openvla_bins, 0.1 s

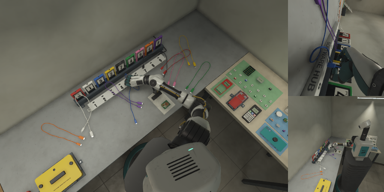R -106 -125 1214, -57 -45 69, -80 49 -35, 16, tips 17 25 106, 17 69 108, 7 44 74, -10 40 65, -21 39 59. Base. Camera 1143, 1 -38 -93

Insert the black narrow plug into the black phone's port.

131 130 125 128 128 128 43 128 128 128 128 128 128 128 128 128 128 128 128 128 128 128 128 128 128
